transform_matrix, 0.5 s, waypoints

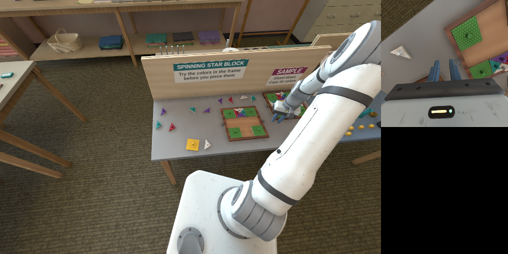R 558 -175 80, 0 0 -100, 7 100 0, 22. Base. Camera -9 168 736, 52 14 -84, 25 -97 0
matrix: -0.997 0.072 0.001 0.558 0.072 0.997 0.005 -0.175 0.000 0.005 -1.000 0.080; gripper: 0.022
base: 0.000 0.000 0.000

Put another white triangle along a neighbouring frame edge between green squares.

matrix: -0.848 -0.531 0.002 0.534 -0.531 0.848 0.003 -0.283 -0.003 0.001 -1.000 0.073
base: 0.000 0.000 0.001
